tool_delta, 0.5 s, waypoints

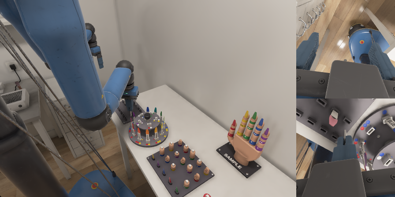R -121 549 696, 0 100 0, 98 0 -22, 2. L -370 461 1068, 0 100 0, 76 0 -65, 94. Base. Camera 634, -3 58 81, 100 5 0

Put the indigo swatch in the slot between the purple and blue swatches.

R490552500499500588498 L500500500500500500501 B500500500
